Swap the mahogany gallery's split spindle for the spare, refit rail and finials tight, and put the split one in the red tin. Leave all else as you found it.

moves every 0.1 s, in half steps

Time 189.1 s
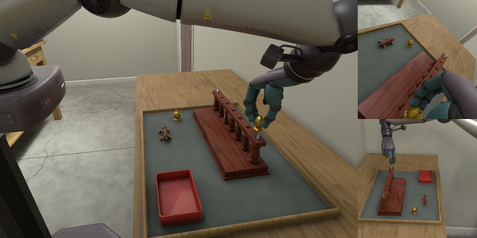C529 R547561357499600500461500592019t514532623i524564625m506567625r490543556l478542551e476492339

R497500503
hold
hold
R491500492500514500500t502514496
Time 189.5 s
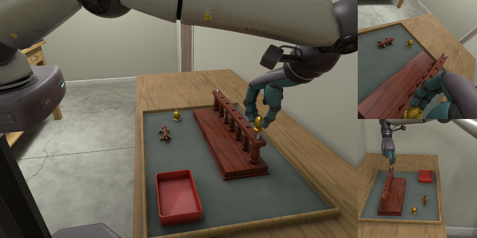C529 R547561357499600500461500592019t514532623i524564625m506567625r490543556l478542551e476492339

R484502479500534500500
R474514461500562497500
R465528447500588497500t501515495i499494498
R459534442500606497500t501517494i499493498m500489496e411408428
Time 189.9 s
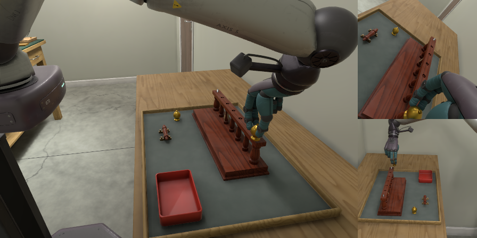C529 R543564350500600500498500600018t515532623i524564625m506566625r490543556l478542551e468483330

R458532440500614500500t502520493i499492498
R458530440500618500500t502521492m499488495
R458540437501616499500t502522492i498490498m499486495
R455570435500602497500i498490497
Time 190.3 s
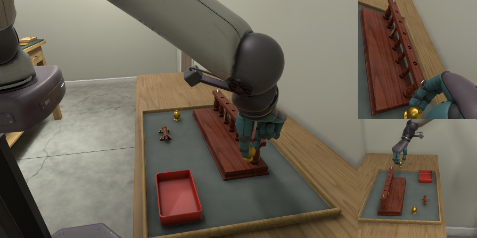C529 R537571340500600500561500579018t515533623i524564625m506566625r490543556l478542551e453468322

R456598436500582497500
R468606453499552499500
R482594472
R493564490
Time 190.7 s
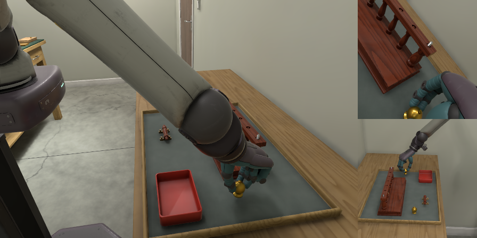C529 R532588332500600500582500557017t515532624i523563625m506566625r490543556l478542551e449472315

R496540499
R497518500t501516495i499495498m500490496
Rt501515495
Rt501518494i499494498
Rt501520492i499492498m500488495
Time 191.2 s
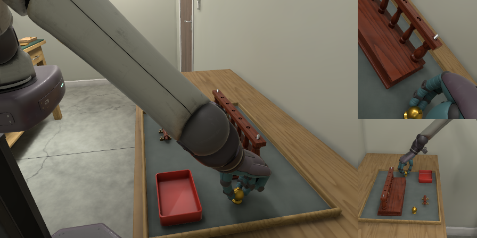C529 R531591332501600500582499557018t515532623i524564625m506566625r490543556l478542551e450476313

Rt502523492i499491498m500487495
hold
Rt501512497i499496499m500493498
Rt499500500i499500500m499500500
R499502501t500498500i500503500m500502500
Rt500496500i500504500m500504500
R499500501500500500500t500491500i500508500m500507500r500499502l500499501
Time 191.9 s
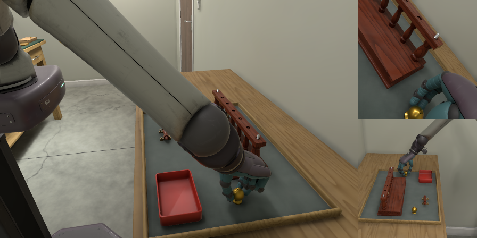C529 R532592332501600500582500557025t515528624i523567625m506569625r490543556l478542551e450476313

Rt500491500i500506500m500507500r500497503l501497503
Ri500504500m500503500r500498506l500499504
Rr500499504l500499503
Rl501499505
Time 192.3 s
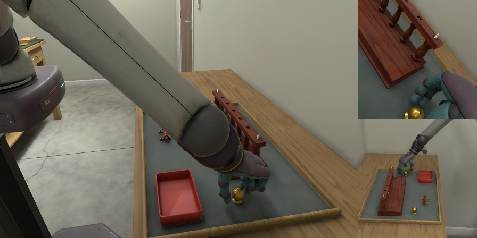C529 R532591332501600500582500557038t515521624i523573625m506574625r490540562l478540555e450476313

Rr500500502
R499486501r500500502l501500504
R497462503i500501500r500500502l500500502
R499432518500500497500r500500502
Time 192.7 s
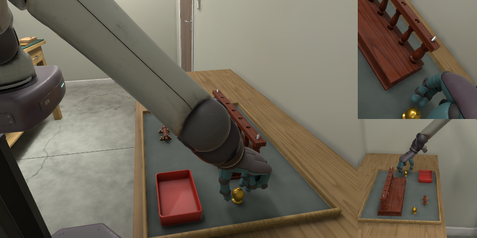C529 R532588332501600500582499557038t515520624i523573625m506574625r490540564l479539559e449474314

R501404545500500492500r500500502
R506392580498500487500
R512396611498500484500
R517412635
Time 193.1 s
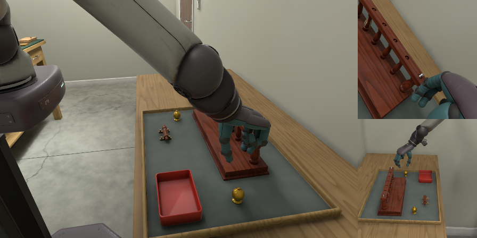C529 R534571346508600499582494557038t515520624i523574625m506574625r490540566l479539560e445462320

R520432649
R522452657502506504500
R523470658502518513500
R522480648503530514500
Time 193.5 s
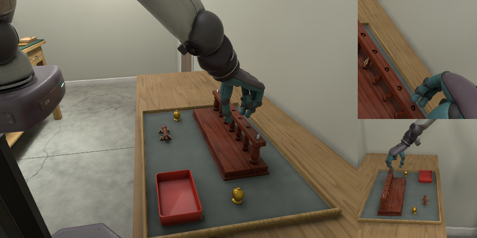C529 R538563372504600499585497552038t515520624i523574625m506574625r490540566l479539560e450453339

R518482625503542511500
R514482604502548507500e508470662
R510484587500550503500e498478661
R509502569500542500500e502496634
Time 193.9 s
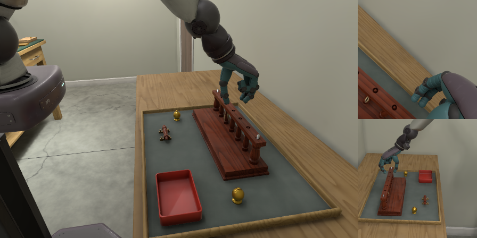C529 R541561390500600500596500527038t515520624i523574625m506574625r490540566l479539560e453448367

R507520548501530499500e508510604
R503524525501518499500e511514561
hold
hold
